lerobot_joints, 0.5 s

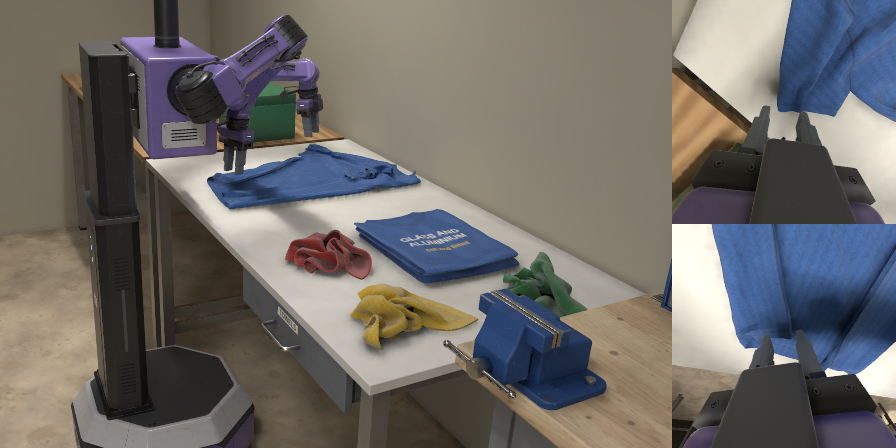R joints 118 -17 60 103 -44 -57 86, 262 125 857, -9 -1 -100, 47 -88 -3, 34. L joints 68 48 114 61 -79 -98 -12, 636 415 869, 14 1 -99, -78 -62 -11, 39. Torso joints 744. Base. Camera -389 -1926 1546, 41 84 -37, 91 -42 5
{"right_j1.pos": 118.2, "right_j2.pos": -17.5, "right_j3.pos": 59.8, "right_j4.pos": 102.5, "right_j5.pos": -43.5, "right_j6.pos": -57.2, "right_j7.pos": 85.9, "right_grip.pos": 36, "left_j1.pos": 67.7, "left_j2.pos": 47.8, "left_j3.pos": 114.5, "left_j4.pos": 60.8, "left_j5.pos": -78.7, "left_j6.pos": -97.9, "left_j7.pos": -11.5, "left_grip.pos": 42, "t1.pos": 743.7, "forward.pos": 0.0, "left.pos": 0.0, "turn_left.pos": 0.0}

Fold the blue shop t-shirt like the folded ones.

{"right_j1.pos": 112.4, "right_j2.pos": -17.2, "right_j3.pos": 59.1, "right_j4.pos": 100.8, "right_j5.pos": -49.1, "right_j6.pos": -58.9, "right_j7.pos": 88.2, "right_grip.pos": 36, "left_j1.pos": 68.9, "left_j2.pos": 39.5, "left_j3.pos": 113.2, "left_j4.pos": 47.3, "left_j5.pos": -77.4, "left_j6.pos": -101.1, "left_j7.pos": -12.6, "left_grip.pos": 42, "t1.pos": 743.8, "forward.pos": 0.0, "left.pos": 0.0, "turn_left.pos": 0.0}
